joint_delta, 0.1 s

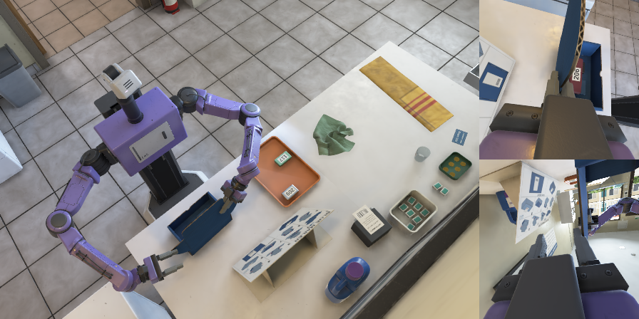R joints 103 59 59 80 28 -67 94, 603 -215 183, 24 96 -17, -97 24 0, 50. L joints 74 42 116 91 -45 -77 -23, 557 46 190, 4 -79 -62, -100 -6 0, 7. Torso joints 736. Base. Camera 1125 -175 1637, -42 26 -87, 63 77 -8

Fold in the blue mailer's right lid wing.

R504499497518501454513500 L500499500499501499500493 B500500500
